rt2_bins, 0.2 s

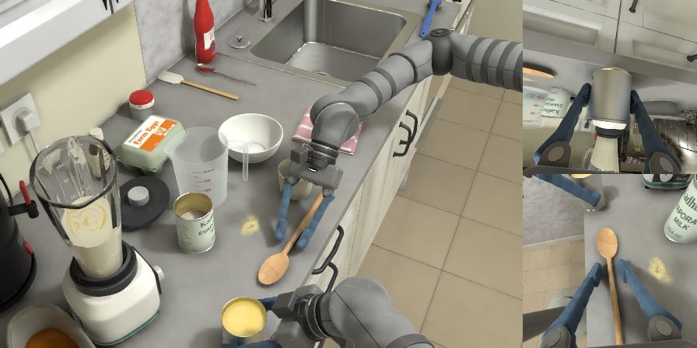R 605 -104 933, 29 64 -71, 91 -42 0, 30. L 681 119 950, 70 -24 -67, 33 94 0, 74. Camera 616 619 1763, 5 -74 -67, -100 -7 0

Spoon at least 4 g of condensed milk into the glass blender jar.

0 128 128 125 128 128 128 193 128 128 128 128 128 128 115
